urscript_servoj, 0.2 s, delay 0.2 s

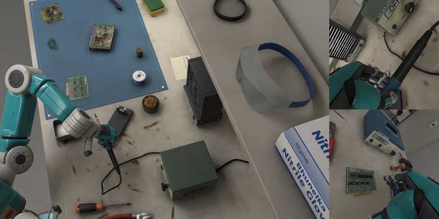R joints 121 15 -82 106 -103 97 -91, 347 27 114, 0 0 -100, 100 0 0, 63, tips 10 -8 81, 14 69 82, 3 70 83, -8 70 80, -19 69 68. L joints 45 128 -27 130 95 -69 69, 249 329 85, -9 -10 -99, -70 -71 14, 13, tips 11 -19 82, 13 -42 83, 3 -41 83, -8 -39 81, -18 -37 72. Torso joints 234. Camera 618 11 1062, -24 45 -86, 88 48 0
servoj([2.1100, 0.2678, -1.4376, 1.8469, -1.7925, 1.6963, -1.5947]) # right
rq_move(0) # right
set_thumb([0.010, -0.008, 0.081]) # right
set_index([0.014, 0.069, 0.082]) # right
set_middle([0.003, 0.070, 0.083]) # right
set_ring([-0.008, 0.070, 0.080]) # right
set_little([-0.019, 0.069, 0.068]) # right
servoj([0.7817, 2.2401, -0.4795, 2.2655, 1.6622, -1.2065, 1.2061]) # left
rq_move(203) # left
set_thumb([0.011, -0.019, 0.082]) # left
set_index([0.013, -0.042, 0.083]) # left
set_middle([0.003, -0.041, 0.083]) # left
set_ring([-0.008, -0.039, 0.081]) # left
set_little([-0.018, -0.037, 0.072]) # left
set_torso([0.234])

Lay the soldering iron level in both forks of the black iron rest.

servoj([2.1091, 0.2683, -1.4381, 1.8482, -1.7931, 1.6959, -1.5938]) # right
servoj([0.6445, 2.2806, -0.4338, 2.1754, 1.6963, -1.3352, 1.6088]) # left
rq_move(255) # left
set_thumb([0.011, -0.033, 0.078]) # left
set_index([0.013, -0.034, 0.081]) # left
set_middle([0.003, -0.038, 0.082]) # left
set_ring([-0.008, -0.038, 0.080]) # left
